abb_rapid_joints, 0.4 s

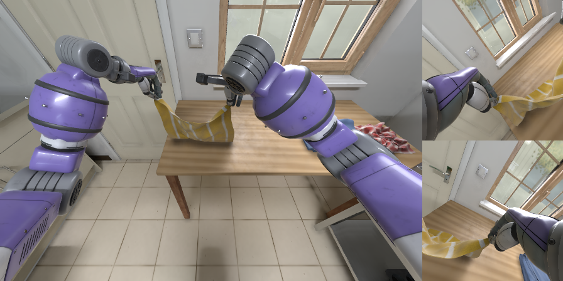R joints 84 23 -52 113 22 -106 64, 554 -62 1119, 25 1 -97, 96 -17 24, 0, tips 16 50 120, 20 58 126, 4 53 124, -13 50 122. L joints 69 30 -16 101 42 -86 6, 606 195 1116, 23 -8 -97, -92 32 -25, 0, tips 15 -44 122, 20 -59 125, 4 -55 124, -12 -52 121. Torso joints 476. Base. Head 0 46. Camera 144 0 1367, 70 0 -72, 0 -100 0
T_ROB_R: MoveAbsJ [84.1,23.3,-51.8,113.0,22.0,-105.8,64.1], vmax, fine, tool0;
T_ROB_R: g_MoveTo 0.0;
T_ROB_R: Set_thumb [16.3,50.4,119.8];
T_ROB_R: Set_index [20.2,58.3,126.1];
T_ROB_R: Set_middle [4.2,52.5,123.7];
T_ROB_R: Set_ring [-12.5,49.9,121.9];
T_ROB_L: MoveAbsJ [68.7,29.7,-16.0,100.6,42.1,-85.6,6.3], vmax, fine, tool0;
T_ROB_L: g_MoveTo 0.0;
T_ROB_L: Set_thumb [15.1,-44.0,121.9];
T_ROB_L: Set_index [20.5,-58.5,125.2];
T_ROB_L: Set_middle [4.5,-55.5,124.4];
T_ROB_L: Set_ring [-12.4,-52.4,121.4];
Set_torso [476.3];
Set_base [0.0,0.0,0.0];
Set_head [0.1,45.8];

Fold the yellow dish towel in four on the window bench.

T_ROB_R: MoveAbsJ [83.9,29.8,-45.5,120.7,28.9,-104.5,59.3], vmax, fine, tool0;
T_ROB_R: Set_thumb [18.5,65.7,111.7];
T_ROB_R: Set_index [19.7,38.7,117.7];
T_ROB_R: Set_middle [4.8,47.5,120.8];
T_ROB_R: Set_ring [-12.5,49.8,121.9];
T_ROB_L: MoveAbsJ [67.7,30.6,-14.1,112.6,40.4,-92.8,16.1], vmax, fine, tool0;
T_ROB_L: Set_thumb [18.7,-65.9,110.9];
T_ROB_L: Set_index [19.8,-41.6,118.2];
T_ROB_L: Set_middle [4.4,-49.1,121.2];
T_ROB_L: Set_ring [-12.5,-52.4,121.4];
Set_base [0.1,0.0,0.0];
